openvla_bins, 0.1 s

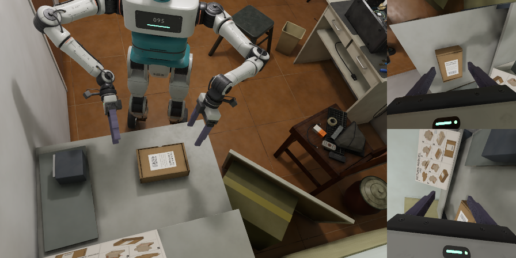R -313 40 1212, 21 97 -13, -30 19 93, 100. L 4 18 1244, -38 69 61, 28 72 -64, 100. Base. Camera 2144, 12 -48 -87

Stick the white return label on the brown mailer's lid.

128 128 128 128 128 128 199 128 128 128 129 128 128 200 128 128 128
